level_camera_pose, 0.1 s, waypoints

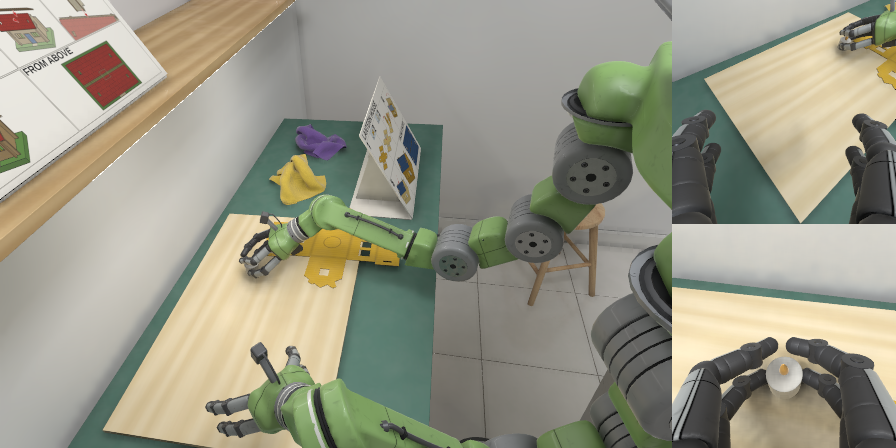R -264 770 835, -84 54 -4, -4 0 100, 6, tips 18 -13 143, 18 10 142, -18 24 146, -18 -24 146. L -158 644 400, -50 64 58, 76 0 65, 126, tips 18 74 147, 18 -74 147, -18 -74 147, -18 74 147. Base. Camera 816, -3 62 78, 100 5 0
R434692459416554496496500600006t500500500i500500500m500500500r500500500 L461661350450564558576500565126t500500500i500500500m500500500r500500500 B500500500

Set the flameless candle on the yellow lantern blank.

R434692459417556496495500600025t500491504i500512505m500498501r500502501 L460661350 B501500500
